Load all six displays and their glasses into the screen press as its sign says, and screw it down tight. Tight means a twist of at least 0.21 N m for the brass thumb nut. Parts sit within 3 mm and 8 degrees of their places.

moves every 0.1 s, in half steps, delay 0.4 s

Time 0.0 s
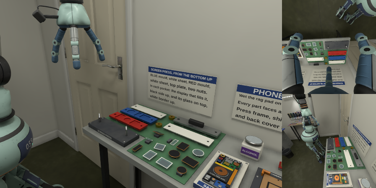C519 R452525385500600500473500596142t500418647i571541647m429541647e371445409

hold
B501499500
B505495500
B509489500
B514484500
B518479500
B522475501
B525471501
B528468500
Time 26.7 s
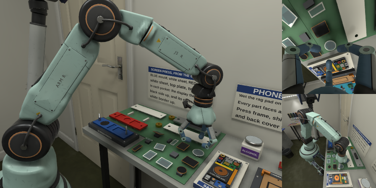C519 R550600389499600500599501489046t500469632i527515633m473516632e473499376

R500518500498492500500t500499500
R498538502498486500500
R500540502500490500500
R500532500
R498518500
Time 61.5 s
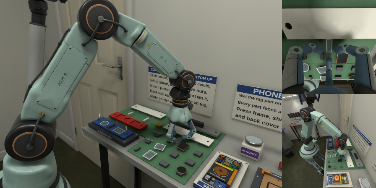C519 R536610410500600500531500405032t500476632i520512633m480512633e469498382

hold
hold
Rt500503500i496498500m504498500
Rt500503501i496498501m504498501
hold
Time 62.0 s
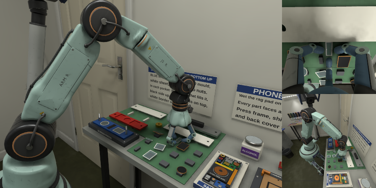C519 R536613410500600500531500405028t500479632i519511632m481511632e471499383

Rt500498500i501500500m504498500
Rt500499500i499500500m501500500
Rt500502499i497498498m503498498
Rt500504498i494497497m504497497
hold
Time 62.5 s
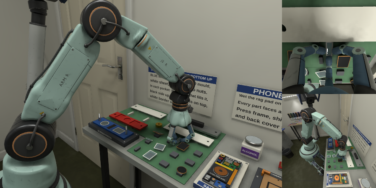C519 R536613410500600500531500405019t500482633i515509633m486508633e471499383

Rt500503499m503498498
hold
hold
R498484500
R490462502
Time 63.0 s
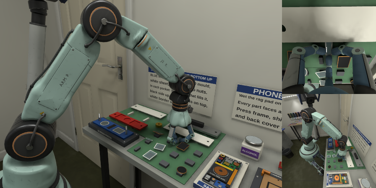C519 R536613410500600500531500405015t500483632i513508632m488507631e471499383

R467440507t500502499i497498499m502499499
R441430514
R414442522
R397460525i497497498
R387476529t500503498m503499498
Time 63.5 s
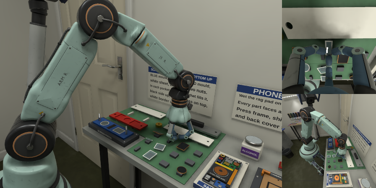C519 R534608410500600500531500405015t500483632i513508632m488507631e469497382

R381486529
R383494529i496497497
R383500529
R383504529500498502500
R381508529
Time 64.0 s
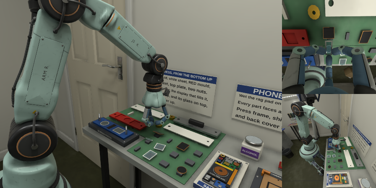C519 R508596416501600500531499405015t500483632i513508632m488507632e449487376

R389514528
R403520524
R432526517
R461526510
R485516505m502499499
